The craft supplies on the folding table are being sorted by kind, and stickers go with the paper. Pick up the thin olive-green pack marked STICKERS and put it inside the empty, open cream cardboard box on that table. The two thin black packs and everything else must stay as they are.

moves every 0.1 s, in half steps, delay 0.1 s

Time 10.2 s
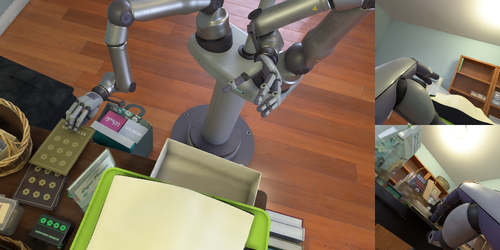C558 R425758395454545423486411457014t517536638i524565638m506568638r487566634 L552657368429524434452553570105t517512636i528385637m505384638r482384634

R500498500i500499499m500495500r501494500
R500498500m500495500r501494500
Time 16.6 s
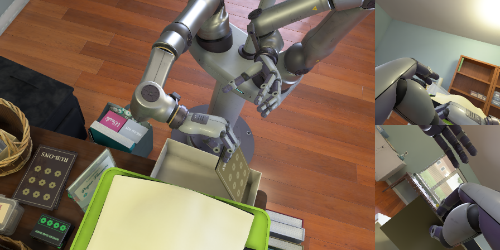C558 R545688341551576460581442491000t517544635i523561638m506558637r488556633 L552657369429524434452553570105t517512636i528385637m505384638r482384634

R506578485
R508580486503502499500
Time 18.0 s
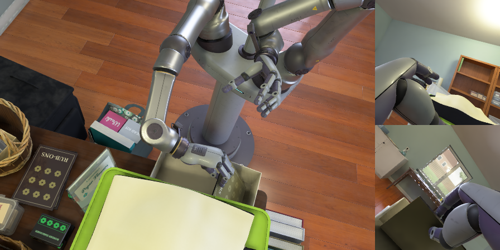C558 R548719337549579464581443485003t517542635i523562637m505560637r488557633 L552657368429524434452553570105t517512636i528385637m505384638r482384634

R477542504510506508500t500490500i501510500m500512500r499508500
R478542502511508508500t500493500i500505501m500507500r499508501
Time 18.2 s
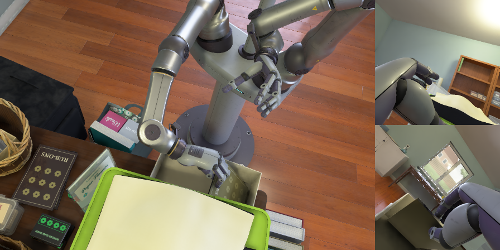C558 R545724338547581466582445482005t517540636i524563637m506561637r488559633 L552657368429524434452553570105t517512636i528385637m505384638r482384634

R478544502511508508500t500490501i501507501m500509501r499509500
R478546502511508508500t500495501r499508501
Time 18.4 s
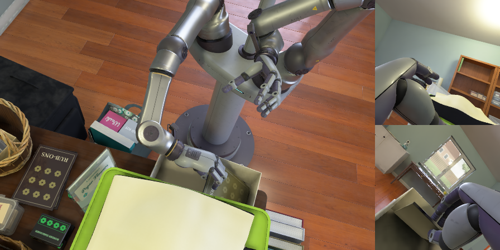C558 R543729338543584468583449477018t517534636i524569638m506568637r487565633 L552657368429524434452553570105t517512636i528385637m506384638r482384634

R479546500511508508500t500491501i501508500m500509500r499510500
R483546498511508508500t500497501i500502500m500502500r500505500
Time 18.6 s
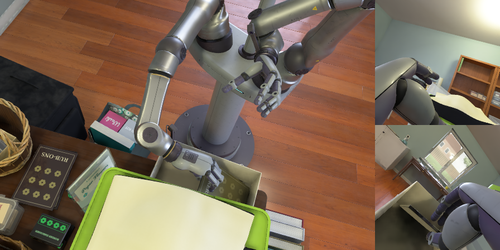C558 R540734339540587470584452473025t517530637i524572638m506571638r487570634 L552657368429524434452553570105t517512636i528385637m505384638r482384634

R488544498511508508500t499492500i501506500m500506500r499508500
R489542499510508508500t499496500i500501500m500501500r500503500
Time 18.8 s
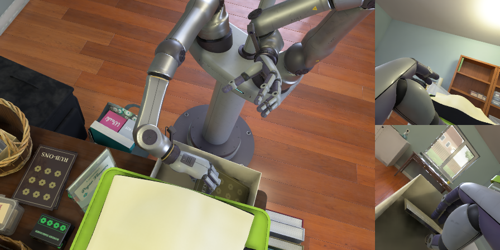C558 R538739338536589473584456468032t517526637i525575638m506575638r486574633 L552657368429524434452553570105t517512636i528385637m506384638r482384634

R494538499510508508500t500490499i501507500m500507500r499508500
R497532496510508508500t500497500i500502500m500502500r500502500
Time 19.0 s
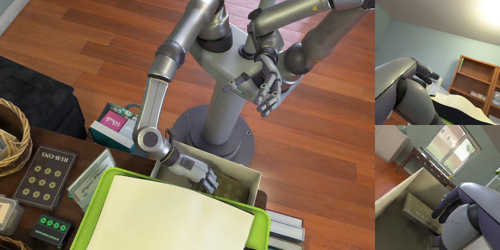C558 R537744339533591475584460464038t516523637i525577638m505577638r486578634 L552657368429524434452553570105t517512636i528385637m506384638r482384634

R500524496508506507500t500495500i501507500m500507500r499506500
R499518497506506506500t500492500i501510500m500510500r499510500
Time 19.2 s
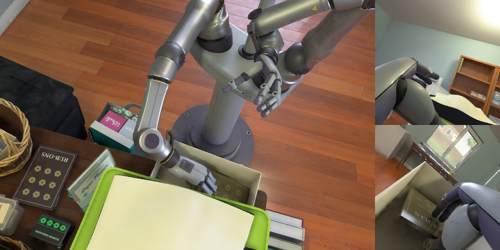C558 R537747338530593478584463460045t516518637i525580638m506580638r486581634 L552657368429524434452553570105t517512636i528385637m505384638r482384634

Rt500491500m500510500
R500502500t500492500
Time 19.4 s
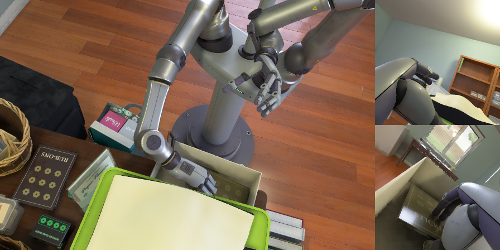C558 R537749338528594479584465458055t516514637i526586638m505586638r485586634 L552657368429524434452553570105t517512636i528385637m506384638r482384634

R500500500500500500500t500497500
Rt500501500
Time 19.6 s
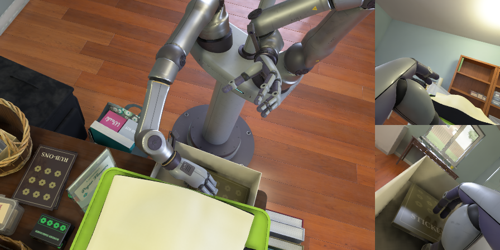C558 R537749338528594479584466458064t516509637i526589638m506590638r485590634 L552657368429524434452553570105t517512636i528385637m506384638r482384634

hold
R498500499t500503500
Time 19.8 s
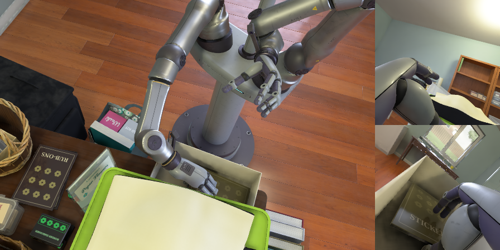C558 R537749338528594479584465458064t516510637i526589638m506590638r485590634 L552657368429524434452553570105t517512636i528385637m505384638r482384634

R496500500
R491500504502500501500
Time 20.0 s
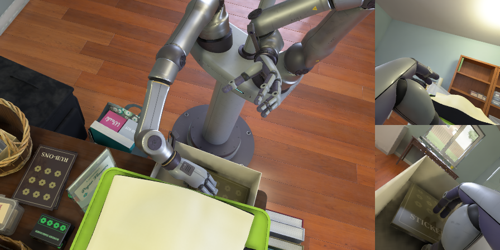C558 R536749338528594479584466458062t516511637i526590638m505590638r485590634 L552657368429524434452553570105t517512636i528385637m506384638r482384634

R485500507
R480498507502500501500
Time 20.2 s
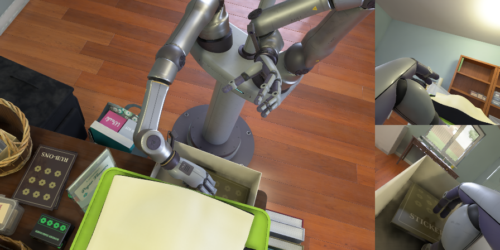C558 R535749339528594480584466458062t516511637i526590638m505590638r485590634 L552657368429524434452553570105t517512636i528385637m505384638r482384634

R480494507
R483486507t500501500
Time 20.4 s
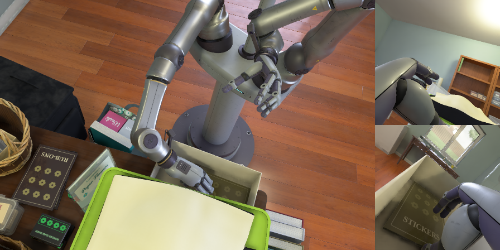C558 R533748340528594480584467457062t516512637i526590638m506590638r485590634 L552657368429524434452553570105t517512636i528385637m505384638r482384634

R488472505
R494456506502500501500t500501500
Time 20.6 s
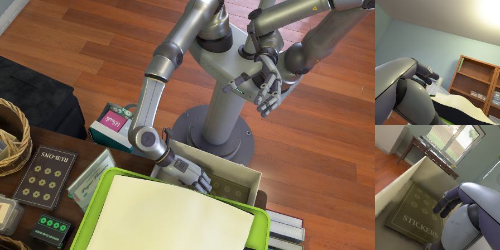C558 R531746340527594480584467457061t516512637i526590638m505590638r485590634 L552657368429524434452553570105t517512636i528385637m506384638r482384634

R501436510
R508422514
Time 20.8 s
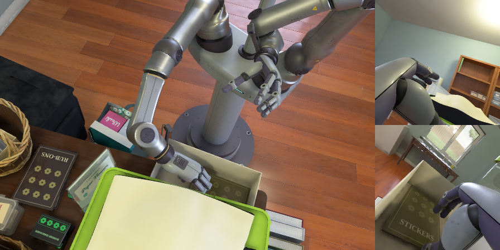C558 R531739341527594481584467457061t516512637i526590638m505590638r485590634 L552657368429524434452553570105t517512636i528385637m506384638r482384634

R513410518
R516404520503498499500
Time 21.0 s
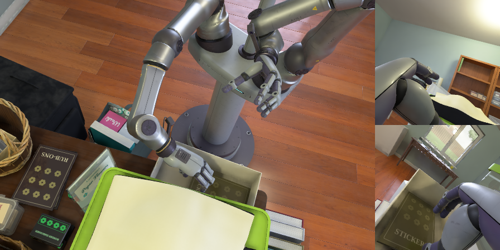C558 R532729343527594481584467457061t516512637i526590638m505590638r485590634 L552657368429524434452553571105t517512636i528385637m506384638r482384634

R515404522
R516408525
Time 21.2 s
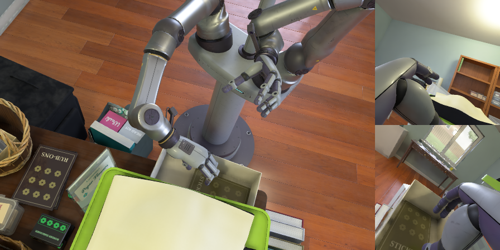C558 R534719345527595482584468457061t516512637i526590638m505590638r485590634 L552657368429524434452553571105t517512636i528385637m505384638r482384634

R516410525
R514426521
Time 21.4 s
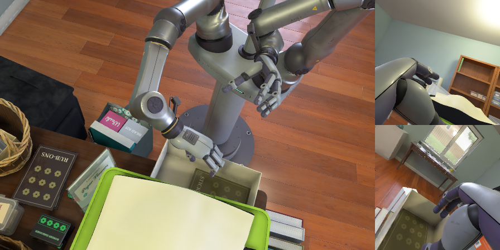C558 R536709348527594482584467457061t516512637i526590638m506590638r485590634 L552657368429524434452553571105t517512636i528385637m506384638r482384634

R510448515
R504472509
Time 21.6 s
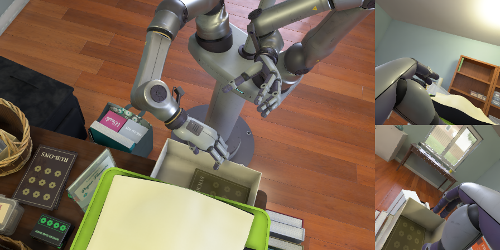C558 R537703350527595482584468457061t516512637i526590638m505590638r485590634 L552657368429524434452553570105t517512636i528385637m506384638r482384634

R503488504
hold
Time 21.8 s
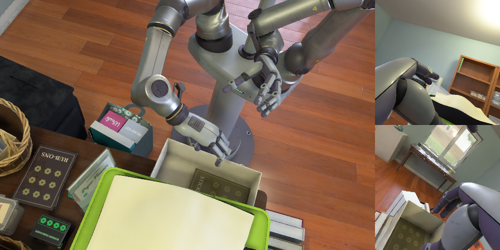C558 R537701350527595482584468457061t516512637i526590638m505590638r485590634 L552657369429524434452553570105t517512636i528385637m506384638r482384634

hold
hold
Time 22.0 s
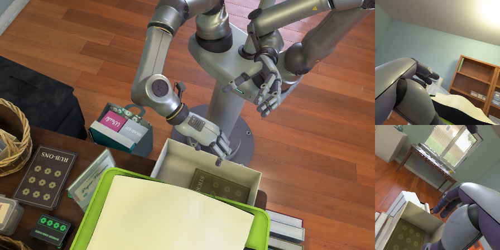C558 R537701350527595482584467457061t516512637i526590638m506590638r485590634 L552657368429524434452553570105t517512636i528385637m506384638r482384634

hold
hold
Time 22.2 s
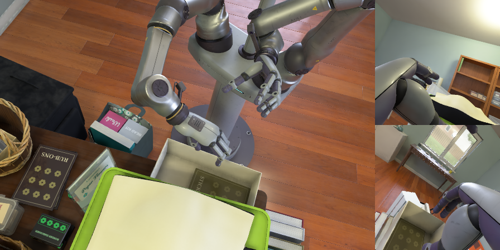C558 R537701350528594482584467457061t516512637i526590638m505590638r485590634 L552657368429524434452553570105t517512636i528385637m506384638r482384634

hold
hold
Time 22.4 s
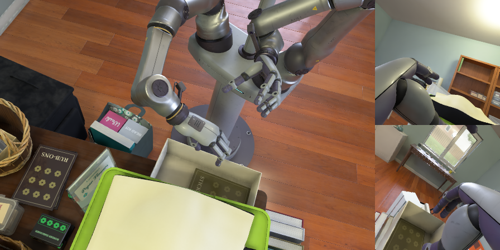C558 R537701350528594482584467458061t516512637i526590638m506590638r485590634 L552657368429524434452553570105t517512636i528385637m506384638r482384634

hold
hold
